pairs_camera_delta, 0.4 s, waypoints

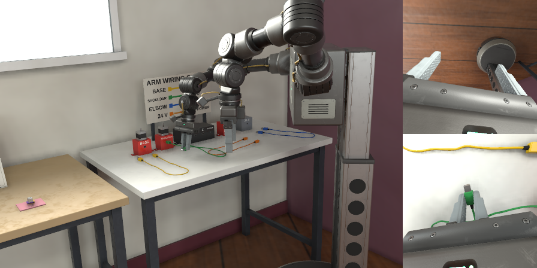R -73 61 1989, -9 99 10, -78 -13 61, 16. L 90 27 1312, 4 96 26, 16 -27 95, 110. Base. Camera 636, -4 -96 -26

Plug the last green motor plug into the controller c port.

R: position x=+0 y=+0 z=+0 grip=-16 | L: position x=+0 y=+0 z=+0 | base forward=+0 left=+0 turn_left=-1.1
